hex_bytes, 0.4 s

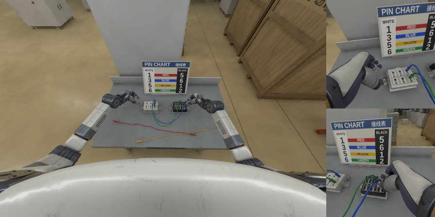R 166 639 452, -63 76 12, 18 -1 98, 0, tips 13 38 125, 17 52 126, 6 44 69, -10 41 61, -21 40 55. L -184 639 472, 53 84 9, 16 0 -99, 22, tips 15 -21 124, 15 -72 125, 7 -44 74, -10 -40 66, -21 -39 60. Base. Head 0 58. Camera 750, 0 85 53, 100 0 0

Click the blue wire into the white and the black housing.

7D280482B808819811FFF8008008008008008008008008008008008008008008007DF8058037FF825800C66800800800800800800800800800800800800800800800800800800800800
